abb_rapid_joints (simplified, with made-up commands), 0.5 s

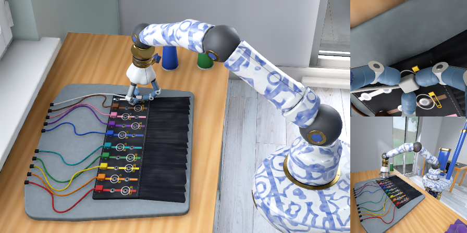R joints 27 51 -25 70 27 59 -167, 526 -383 28, 11 -2 -99, -35 93 -6, 22, tips 0 -19 132, 15 9 131, -18 11 132. Torso joints 519. Camera 545 1085 1245, -7 -75 -66, -99 11 -2
MoveAbsJ [26.8,51.3,-25.3,69.7,26.9,58.9,-166.8], v10, fine, tool0;
g_MoveTo 22.1;
Set_thumb [0.0,-19.0,131.9];
Set_index [15.2,9.1,131.2];
Set_middle [-17.7,10.5,132.0];
Set_torso [519.5];

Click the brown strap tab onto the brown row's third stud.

MoveAbsJ [26.3,50.9,-25.5,66.9,26.1,61.9,-164.9], v50, fine, tool0;
g_MoveTo 31.9;
Set_thumb [0.0,-23.9,132.9];
Set_index [19.3,11.6,132.0];
Set_middle [-20.5,12.2,133.1];
